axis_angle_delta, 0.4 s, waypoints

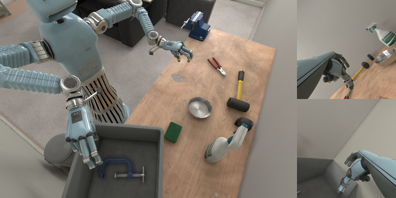R 628 -263 336, 40 -16 -91, 81 -40 42, 93, tips 16 34 127, 26 143 128, 7 144 127, -10 63 72, -21 61 63. L 519 454 177, 50 22 -84, -83 -15 -53, 60, tips 16 -51 128, 26 -128 127, 6 -128 127, -9 -63 71, -21 -61 62. Camera 840 -212 867, -35 37 -86, 73 69 -1

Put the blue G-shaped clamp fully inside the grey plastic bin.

done
